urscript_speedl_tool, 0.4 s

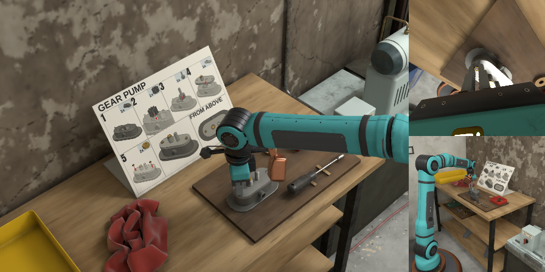R 21 1110 959, 0 100 0, -8 0 100, 9. Camera 1190, -5 69 73, 100 7 0

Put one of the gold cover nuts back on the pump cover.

speedl(in_tool([0.001, 0.001, 0.000, -0.02, 0.00, 0.01]), a=5)
rq_move(199)
